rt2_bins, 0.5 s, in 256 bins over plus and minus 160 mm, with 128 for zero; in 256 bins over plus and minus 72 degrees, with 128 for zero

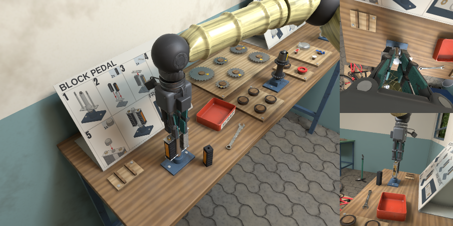R 727 -180 157, -1 0 -100, -49 -87 0, 18. Camera 525 294 667, 31 -68 -66, -93 -37 -6

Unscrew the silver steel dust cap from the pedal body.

0 128 128 128 128 128 228 226
